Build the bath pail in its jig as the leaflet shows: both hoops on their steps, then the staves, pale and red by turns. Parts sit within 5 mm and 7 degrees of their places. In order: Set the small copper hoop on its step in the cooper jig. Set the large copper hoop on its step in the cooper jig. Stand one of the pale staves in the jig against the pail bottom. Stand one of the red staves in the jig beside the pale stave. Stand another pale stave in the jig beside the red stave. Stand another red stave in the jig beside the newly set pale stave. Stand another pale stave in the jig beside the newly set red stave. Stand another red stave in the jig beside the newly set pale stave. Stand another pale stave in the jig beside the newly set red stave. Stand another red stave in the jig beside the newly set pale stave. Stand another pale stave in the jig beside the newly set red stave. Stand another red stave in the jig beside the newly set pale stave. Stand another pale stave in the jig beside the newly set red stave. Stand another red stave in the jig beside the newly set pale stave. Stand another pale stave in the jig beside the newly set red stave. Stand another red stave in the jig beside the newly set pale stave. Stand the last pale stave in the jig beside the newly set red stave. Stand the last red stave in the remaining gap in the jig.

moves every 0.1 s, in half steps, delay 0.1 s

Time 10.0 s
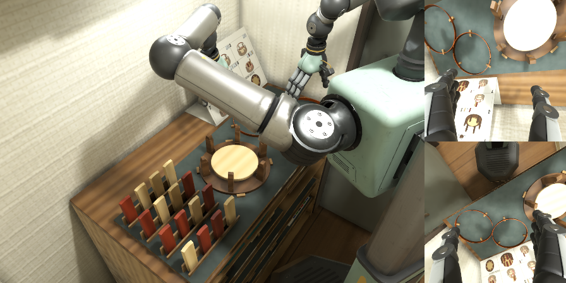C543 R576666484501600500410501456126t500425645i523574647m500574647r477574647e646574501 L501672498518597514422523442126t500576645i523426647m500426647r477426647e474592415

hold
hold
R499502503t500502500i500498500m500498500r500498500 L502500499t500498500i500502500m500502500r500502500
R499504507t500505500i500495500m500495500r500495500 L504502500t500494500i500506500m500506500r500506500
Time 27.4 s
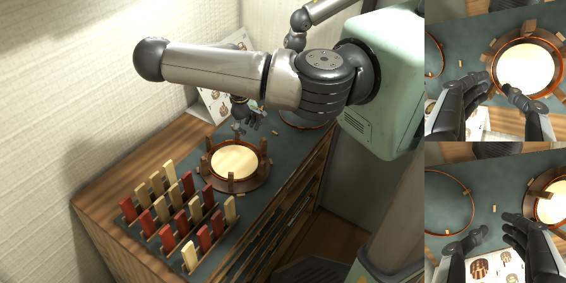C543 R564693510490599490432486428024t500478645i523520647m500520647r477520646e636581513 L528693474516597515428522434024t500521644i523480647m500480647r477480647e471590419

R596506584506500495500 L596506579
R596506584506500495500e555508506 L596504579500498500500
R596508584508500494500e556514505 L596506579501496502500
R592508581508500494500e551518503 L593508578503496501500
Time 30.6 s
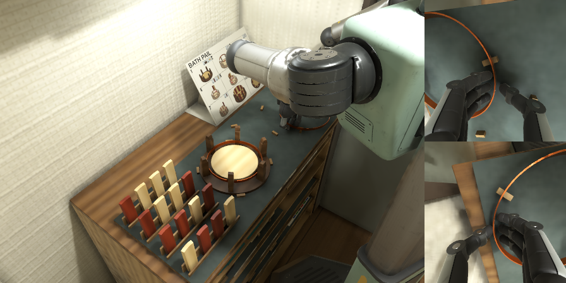C543 R608728549499600499431499428002t500491642i523511645m500511645r477512645e652605514 L572727512516598516432522430009t500514643i523487646m500487646r477487646e517616454

Rt500494503i500502501m500499501r500499501 Lt500492498i500505499m500504499r500505499
Rt500497501m500496500r500496500 Lt500499501i500503500m500502500r500502500
Rm500495500r500495500 Lt500498502i500504501m500503501r500504501
Rm500495500r500495500 Lt500505502i500503501m500503501r500503501
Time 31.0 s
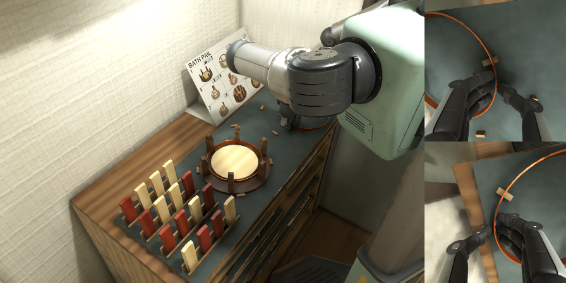C543 R608727549499600499431499428008t500485645i523514647m500511647r477511646e652605514 L572727512516598516432522430005t500512644i523489646m500489646r477489646e517616454

Rm500495500r500495500 Li500505500m500504500r500504500
Rt500501500m500498500r500499500 Li500506500m500505500r500501500
Rt500512495i500494498m500495497r500495497 Lt500498499i500501499r500501499
Rt500523488i500488495m500490494r500489494 Lt500485494i500507497m500506498r500508497
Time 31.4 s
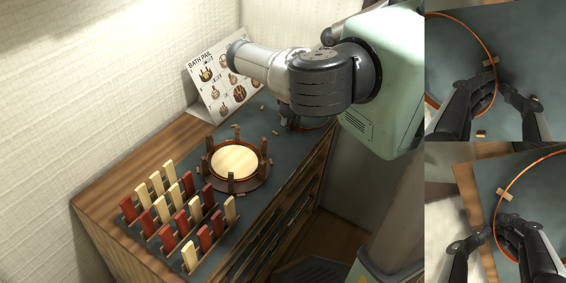C543 R608727549499600499431499428004t500485645i523514647m500507647r477509647e652605514 L572727512516597516432522430005t500515645i523493647m500493647r477491647e517616454

Rt500529483i500484493m500486492r500484492 L498500496t500474487i500512493m500510494r500514494
Rt500524486i500488495m500486493 Lt500471483i500516492m500514492r500517492
Rm500485493r500483492 Lt500474484i500516492
Lt500474484i500517492r500518492
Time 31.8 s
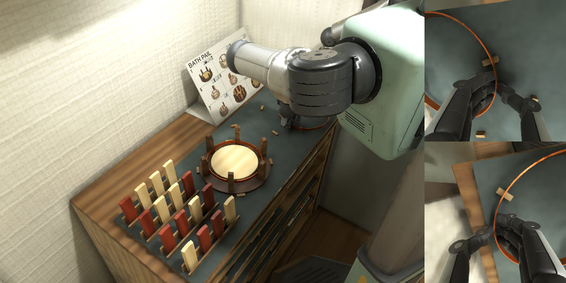C543 R608727549499600499431499428000t500491642i523508645m500505645r477508646e653605514 L572727512516597516432522430000t500509643i523494646m500495645r477492646e517616454

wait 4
L500496496
hold
hold
hold
R499488498 L501488497
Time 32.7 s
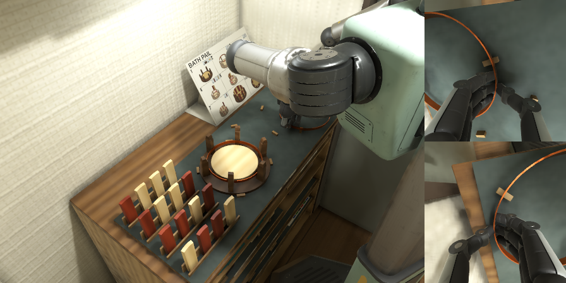C543 R608727549499600499431499428000t500491642i523508645m500505645r477508646e653605514 L572727512516597516432522430000t500509643i523493646m500495645r477493646e517616454

R499476498 L501476497
R498460496 L498460496e493472508
R500444496 L500444496
R500432496e510456506 L498432496
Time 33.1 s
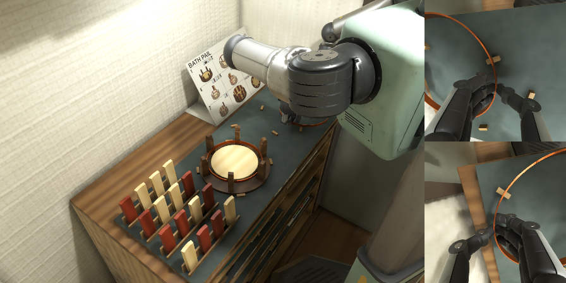C543 R608720549499600499431499427000t500491642i523508645m500505645r477508646e656600514 L572719512516597516432522430000t500509643i523494646m500495645r477493646e514610455

R498426496 L498426496
R494424492 L494424492
R487430484 L486430485
R472444471 L473444473i500518491r500518491
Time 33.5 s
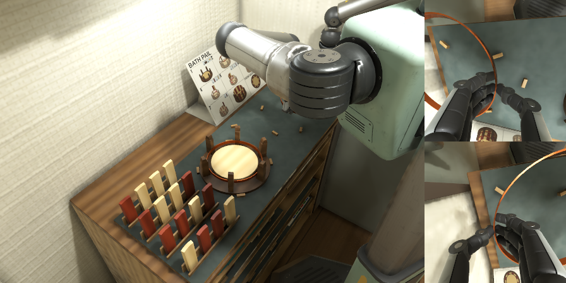C543 R606704547499600500431499427000t500491643i523508645m500505645r477508646e660590515 L571704510516597516432522430000t500509643i523494646m500495645r477493647e508601454

R458458461 L458458461
R447474453 L449474452e448474472
R444488447 L444488447e448480468
R444494447 L445496449e447496462
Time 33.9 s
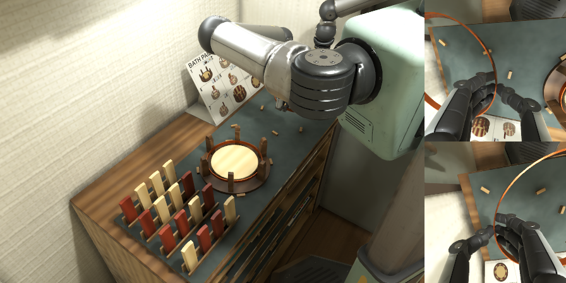C543 R596698538499600500431499427000t500491643i523508645m500505645r477508646e656587515 L560698501515597516432522430000t500509643i523494646m500495645r477493647e496596447

R447498448 L447498448e447498457
R447500448 L447498448e452496457
R445500449 L445500449e452496455
R444498447e446504496 L444500447e452498450
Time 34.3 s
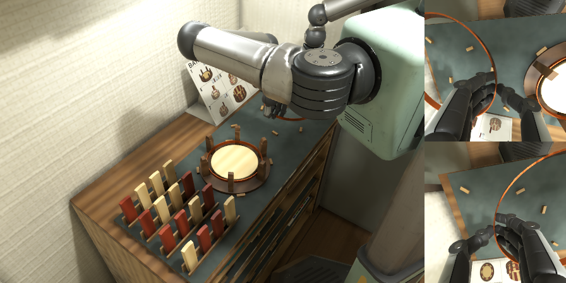C543 R584698527499600499431499427000t500491643i523508645m500505645r477508646e647589515 L548698490516597516432522430000t500509643i523494646m500495645r477493647e484595437

R447498448 L447498448t500475485m500512494r500519490e457496450
R445498449 L447498448e458492447
R447500448 L447500448e461496446
R447498448 L445500449e461494441
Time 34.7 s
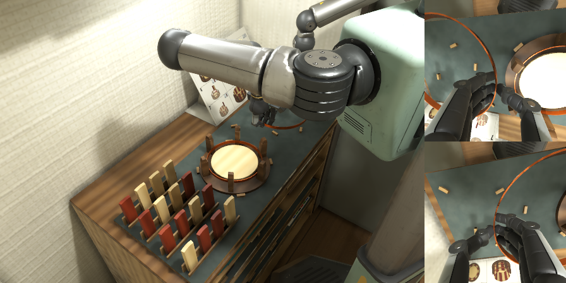C543 R572698517500600500431500427000t500491643i523508645m500505645r477508646e636589514 L536698480516597516432522430000t500509643i523494646m500495645r477493646e474593425

R446498447 L446500447e465494439
R447498448 L447498448e466492437
R448500450 L448498450
R447500448 L447500448
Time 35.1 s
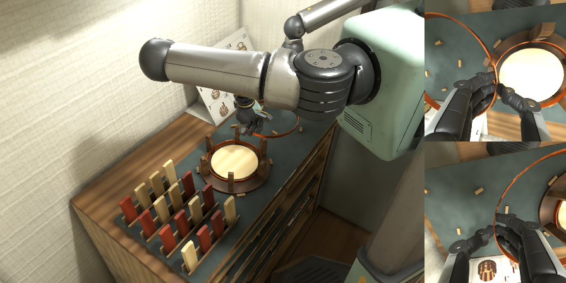C543 R560699506500600500431500427000t500491643i523508645m500505645r477508646e625591511 L523698469516597516432523430000t500509643i523494646m500495645r477493646e466592410

R447498448 L447500448
R448498450 L448498450
R448500450 L450498449
R448500450 L448498450
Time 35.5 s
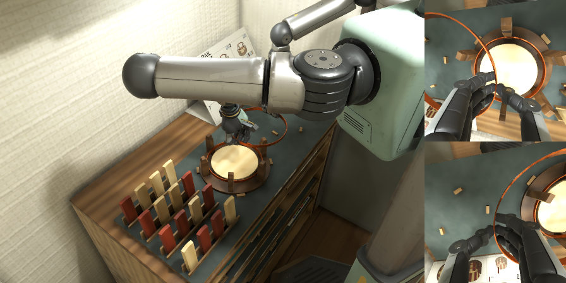C543 R547699495500600500431500427000t500491643i523508645m500505645r477508646e613594505 L511699458516597516432523430000t500509643i523494646m500495645r477493646e461592393

R448498450 L448498450e490494431
R450498449e440502461 L450500449e492494435
R451500451 L451500451e496494435
R453502456 L455502455e500502437
